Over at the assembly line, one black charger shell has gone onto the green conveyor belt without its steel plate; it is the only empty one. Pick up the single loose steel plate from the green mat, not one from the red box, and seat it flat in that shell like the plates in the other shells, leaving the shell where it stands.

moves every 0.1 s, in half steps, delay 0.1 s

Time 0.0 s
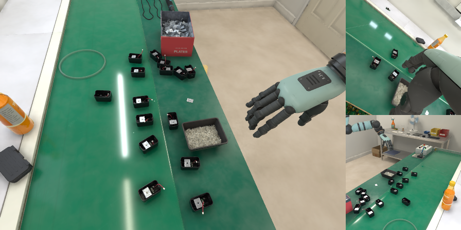C554 R563583309500600500402500480096t515488623i526605624m505606625r484606622l460602603e635543369

hold
Rm500498500
Rm500481499r501490501l500498501
Rm500456485r504458494l505476507
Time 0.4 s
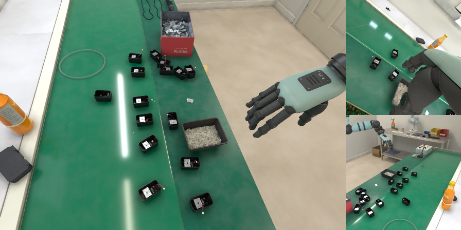C554 R563583309500600500402500480096t515488623i526605624m505601625r484604622l460602603e635543369

Rm500444462r505437467l511447495
Ri500499500m500458456r504448447l512439467
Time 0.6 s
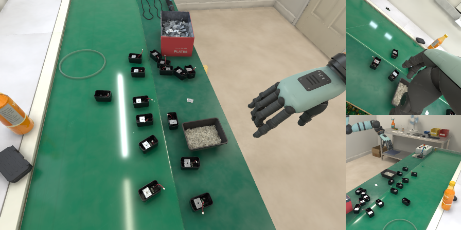C554 R563583309500600500402500480081t515488623i526605624m505562610r488564615l466576610e635543369

Rm500481468r501476456l507460453
Rr500496478l502489465
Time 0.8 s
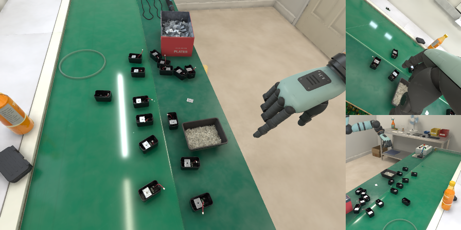C554 R563583309500600500402500480071t515488623i526604625m505544582r489540575l474537577e635543369

Ri500501500m500499494r500499493l499502484
Rm500500495r500500495l500501494
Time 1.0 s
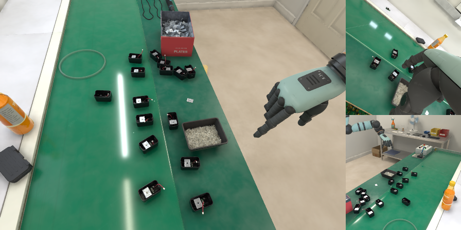C554 R563583309500600500402500480071t515488623i526605624m505543578r489539570l473538563e635543369

B501497503
B504491510
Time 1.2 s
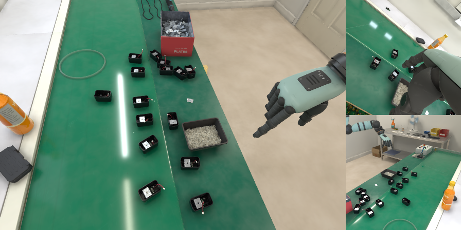C554 R563583309500600500402500479072t515488623i526605624m505543575r489540567l473538560e634543369

Rl500500499 B508482520
B512472530
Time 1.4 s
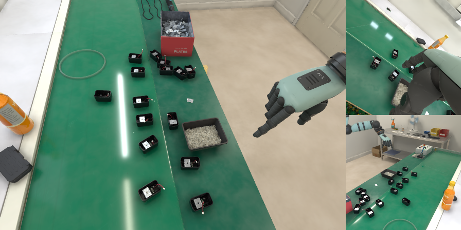C554 R562583310500600500403500477071t515488623i526605625m505543574r489540566l473537560e632543372

B516464539
B519457547
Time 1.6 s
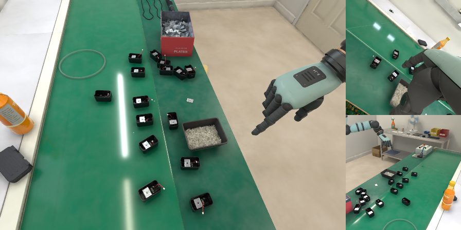C554 R561583313500600500404500471071t515488623i526605625m505543574r489540566l473538560e627543379

B522451554
B525446560
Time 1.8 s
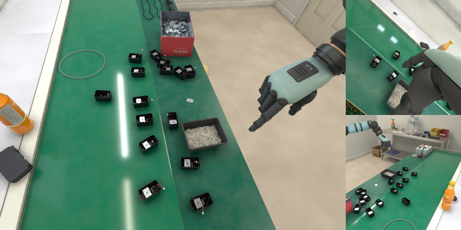C554 R560583316500600500407500463071t515488623i526605625m505543574r489540566l473538560e620543388

B527443564
B528441567
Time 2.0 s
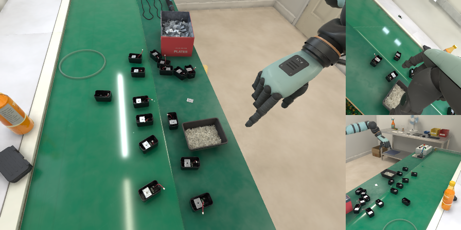C554 R557583320500600500411500454071t515488623i526605625m505543574r489540566l473538560e610543397

B529440568
B529440567
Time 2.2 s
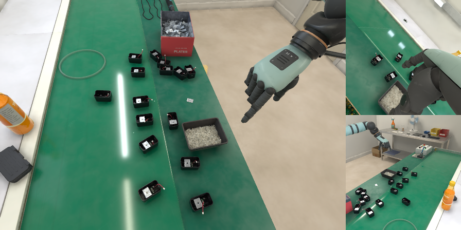C554 R554583324500600500416500445071t515488623i526605625m505543574r489540566l473538560e599543406

B528441565
B526445561
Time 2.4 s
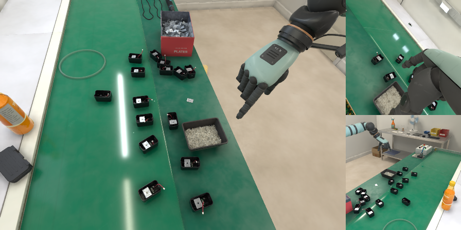C554 R550583328500600500422500437071t515488623i526605625m505543574r489540566l473538560e586543414

B524450557
B521455550
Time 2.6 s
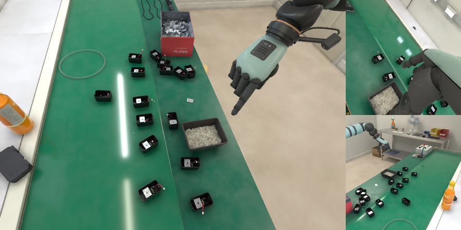C554 R547583331500600500428500430071t515488623i526605625m505543574r489540566l473538560e575543420

B517461543
B513469534
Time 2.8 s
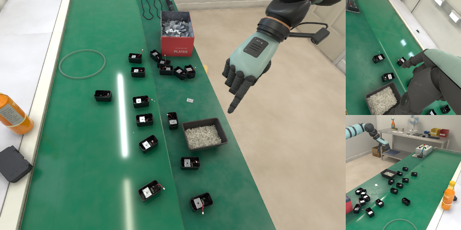C554 R544583333500600500433500426071t515488623i526605625m505543574r489540566l473538560e566543423

B510478525
B506487515
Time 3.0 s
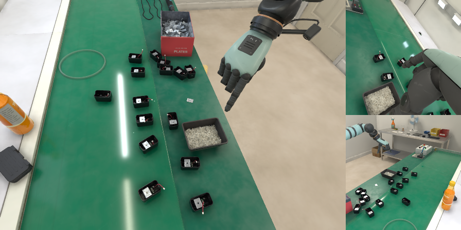C554 R542583334500600500436500423071t515488623i526605625m505543574r489540566l473538560e561543425

hold
hold
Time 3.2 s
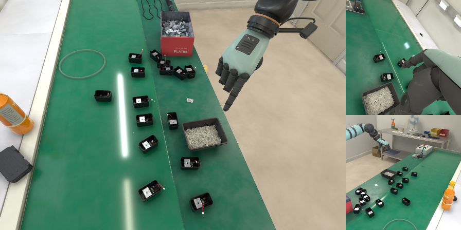C554 R542583334500600500437500422071t515488623i526605625m505543574r489540566l473538560e560543426

hold
hold
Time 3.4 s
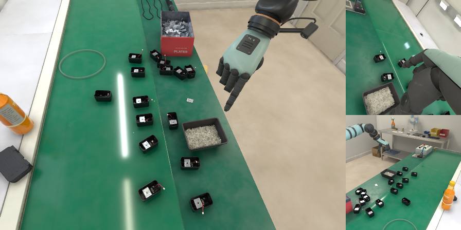C554 R542583334500600500437500422071t515488623i526605625m505543574r489540566l473538560e560543426

hold
R493502514493500503500t500502501i500498501
R486504532483498507500t500505501i499495501
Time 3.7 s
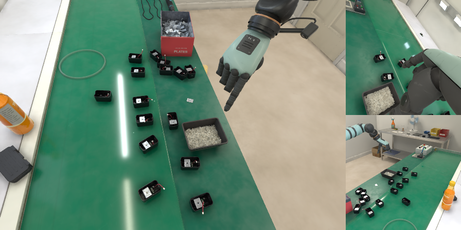C554 R542583334500600499437499422071t515488623i526605625m505543574r489540566l473538560e559543429

R479510552478496509500t500508501i499491501
R474516557474494511500t500511501i499490500
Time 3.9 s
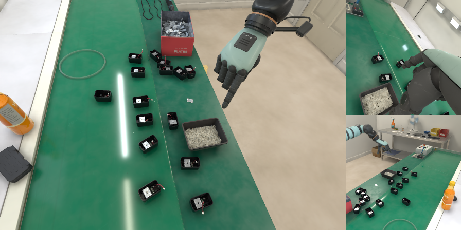C554 R540584338496600493438492422067t515490624i525601626m505543574r489540566l473538560e556542442

R469524565474494511500t500512501i499490500
R471530569475492508500i499490500
